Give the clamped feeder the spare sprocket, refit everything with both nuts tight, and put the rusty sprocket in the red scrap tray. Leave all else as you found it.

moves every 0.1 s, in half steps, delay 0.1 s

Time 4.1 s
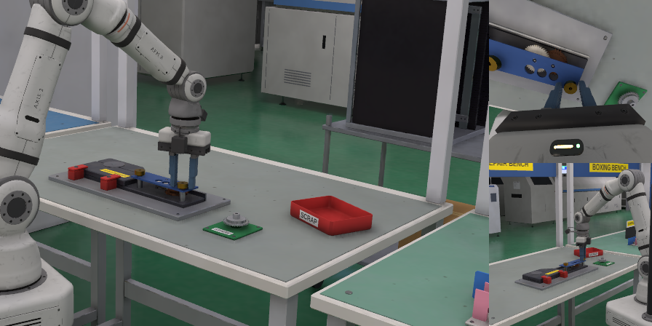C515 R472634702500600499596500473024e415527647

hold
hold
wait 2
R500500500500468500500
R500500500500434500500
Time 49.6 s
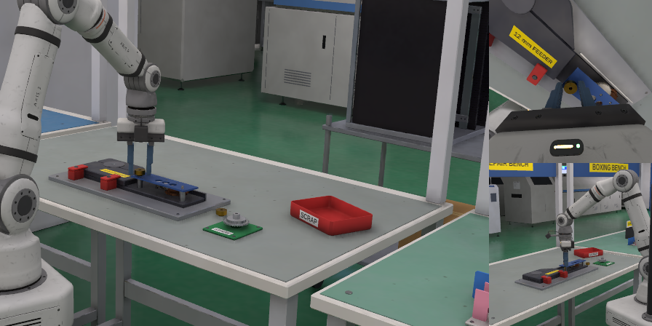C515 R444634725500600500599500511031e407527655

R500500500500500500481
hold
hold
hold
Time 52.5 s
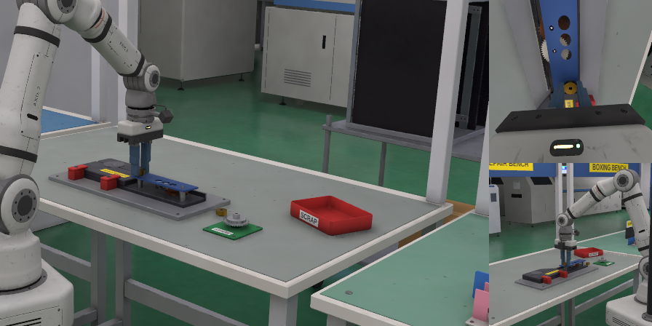C515 R444634725500600501449501414023e407527654

R498498500500382502500
R498498500499380502500
R498498500499384502500
R498498500500398502500
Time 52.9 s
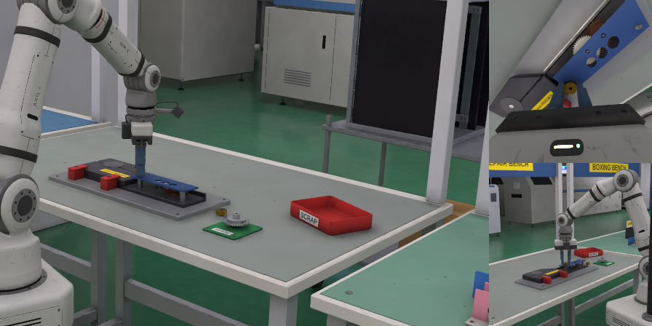C515 R444634725500600500529500404023e407527654

R498498500500420502510
R498498500500452502508
hold
hold
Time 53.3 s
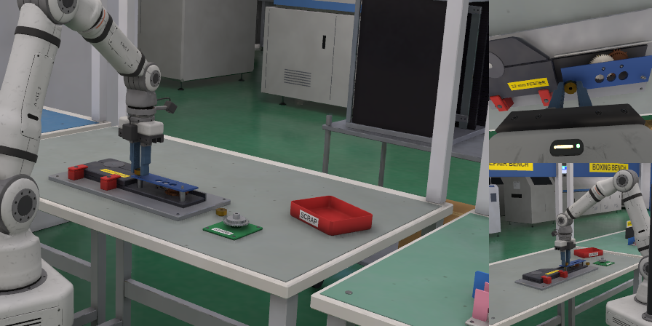C515 R444634725500600500577500436028e407527654

R500500500500506500500
R500502500500532500500
R500500498500562500500
R500500498500592500500
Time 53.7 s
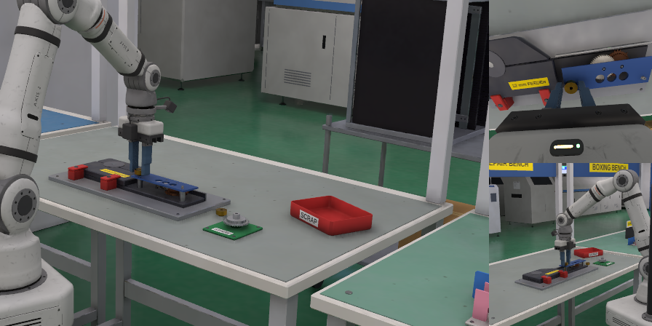C515 R444634725500600500572500431031e407527654

R500500500500608500500
R500500500498616500500
R502500500498618500500
R500500500500620498500
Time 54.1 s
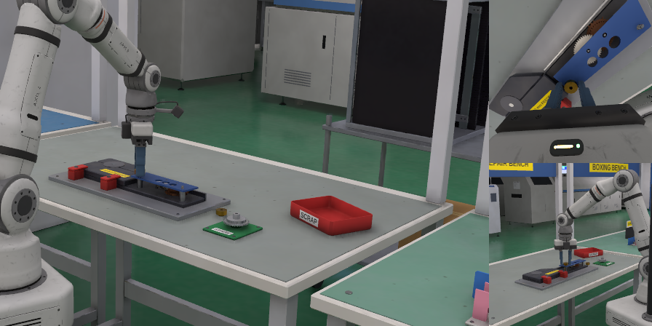C515 R444634725499600500500500400031e407527654

R500500500500620498500
R500498500500620498500
R502498500500620500500
R500500500500618500500
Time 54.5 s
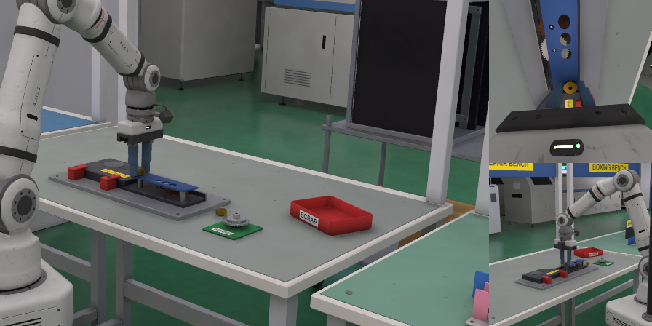C515 R444634725500600501426501433031e407527654

R500500500500618500500
R500500500498620500500
R500500500498620500500
R500500500500620498500
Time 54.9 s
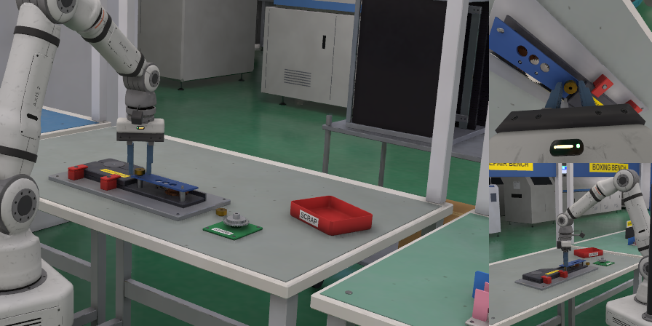C515 R444634725500600501400500499031e407527654

R500500500500618498500
R500498500500618500500
R500498500500620500500
R500500500500620500500
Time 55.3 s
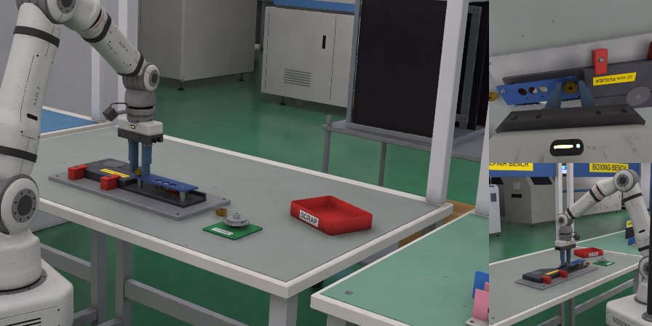C515 R444634725501600500432500573031e407527654

R498500499500620498500
R500500500500618500500
R500500500500616500500
R500500500500604500500
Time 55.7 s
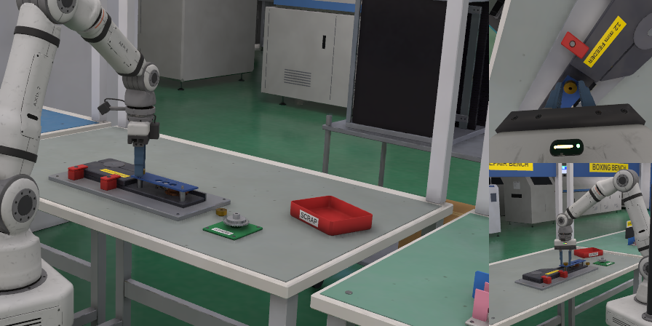C515 R444634725501600500518500598031e407527654

R500500498498586500500
R500500498500552500500
R500500500
hold
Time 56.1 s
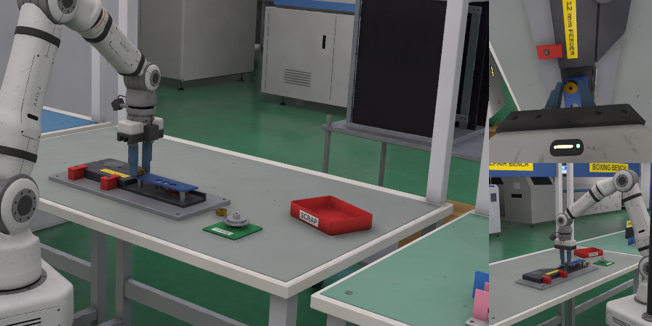C515 R444634725500600499563501578031e407527655

R500498500500500500481
hold
hold
hold
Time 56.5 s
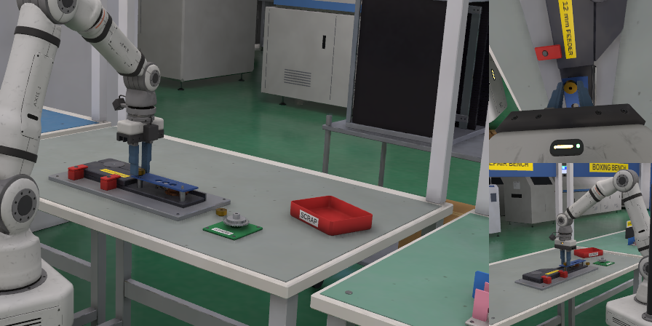C515 R444634725500600500564500577024e407527654

hold
hold
R500500500500468500500
R500500500500434500500
R500500500500406500500
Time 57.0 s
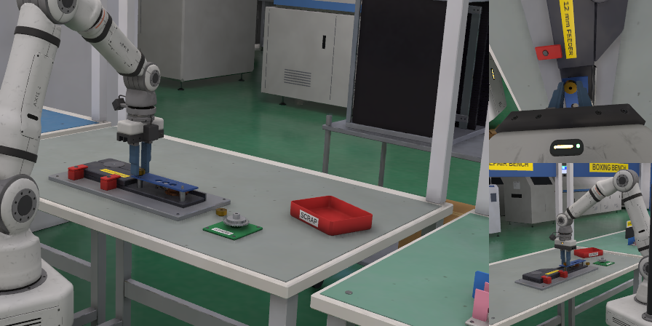C515 R444634725500600500559500581023e407527654

R500500500500392500500
R500500500500382500500
R500500500500380500500
R500500500500380502500
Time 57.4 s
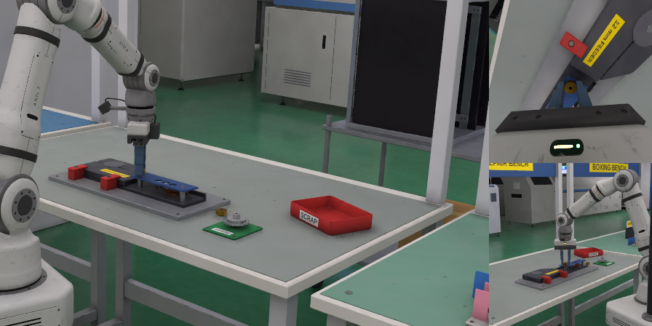C515 R444634725501600500480500598023e407527654

R500500500500380502500
R500500500500380502500
R500500500500382502500
R500500500500382502500
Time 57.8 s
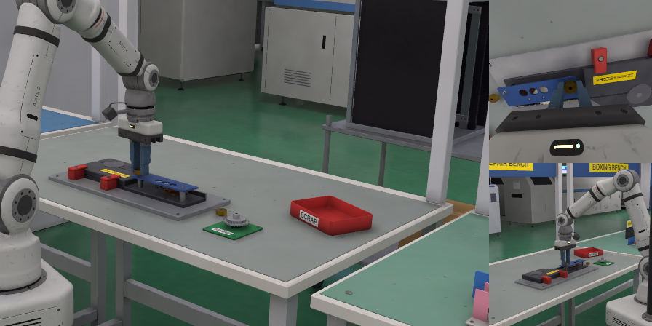C515 R444634725501600500414501551023e407527654

R498500500500380502500
R498500500500380502500
R498500500500380502500
R498500500500382502500
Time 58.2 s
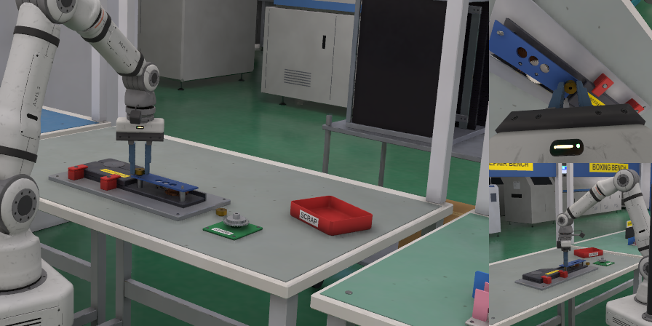C515 R444634725501600501404501471023e407527654

R498500500500382502500
R498500500500380502500
R498500500499380502500
R498500500499380502500
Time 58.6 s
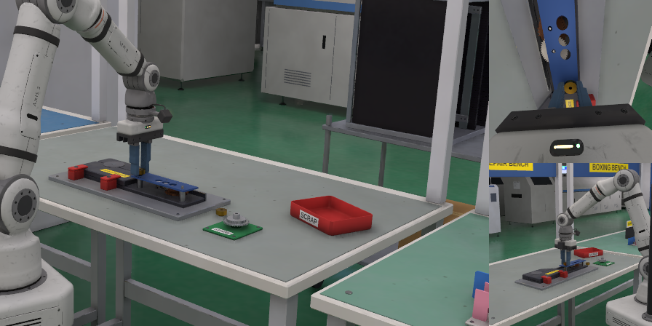C515 R444634725500600501457501410023e407527654

R498500500499382502500
R498500500500380502500
R498500500500384502500
R498500500500396502500
